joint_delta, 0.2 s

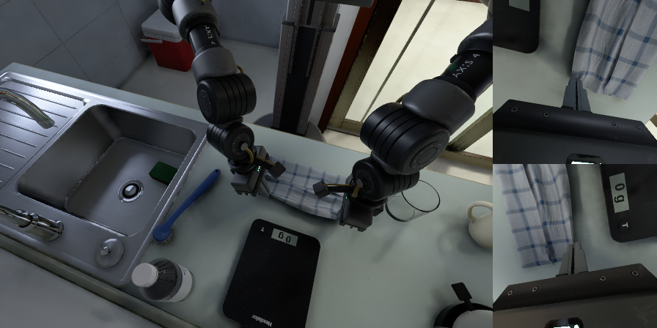R joints 82 -7 -118 43 -45 26 61, 631 50 833, 0 38 -93, 100 1 0, 2. L joints 89 17 -124 62 -58 15 50, 631 247 831, 0 0 -100, -100 -1 0, 1. Torso joints 763. Camera 879 106 1379, -48 -20 -85, -34 94 -3

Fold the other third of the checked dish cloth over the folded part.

R528546548620474436533503 L529536523592476469536499
